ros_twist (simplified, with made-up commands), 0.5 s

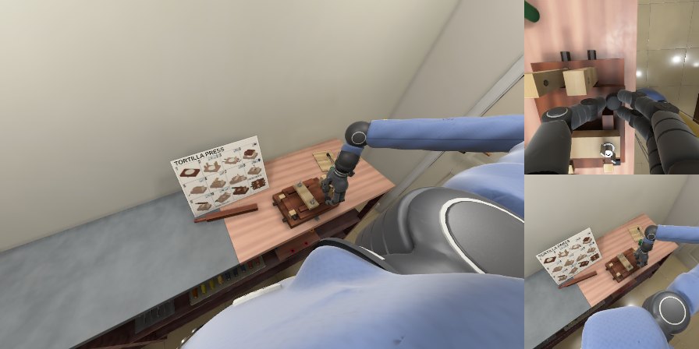R 376 -570 980, 0 0 -100, -98 19 0, 17, tips 0 -20 176, 15 19 178, -15 20 178. Base. Head -30 49. Camera 120 -50 1702, 57 -32 -75, -50 -87 0

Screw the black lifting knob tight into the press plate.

twist: {linear: {x: -0.001, y: 0.005, z: 0.000}, angular: {x: 0.00, y: 0.00, z: 1.69}}
gripper: {position: 0.023}
thumb: {thumb_x: 0.000, thumb_y: -0.005, thumb_z: 0.001}
index: {index_x: 0.000, index_y: 0.004, index_z: 0.000}
middle: {middle_x: 0.000, middle_y: 0.004, middle_z: 0.000}
cmd_vel: {linear: {x: 0.000, y: 0.000}, angular: {z: 0.000}}
head: {pan: 0.00, tilt: 0.00}
